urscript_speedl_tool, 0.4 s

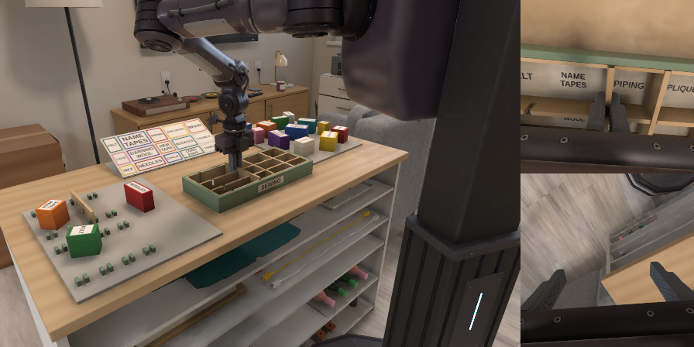R 552 299 1108, 0 100 0, -95 0 -31, 110. L -74 431 969, 0 100 -1, 74 1 68, 5. Base. Camera 467, 0 41 91, 100 0 0

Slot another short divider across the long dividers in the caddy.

speedl(in_tool([0.000, 0.000, 0.000, 0.00, 0.00, 0.00]), a=5) # right
rq_move(0) # right
speedl(in_tool([0.000, 0.000, 0.019, 0.00, 0.00, 0.00]), a=5) # left
rq_move(254) # left
set_base([0.000, 0.000, 0.000])
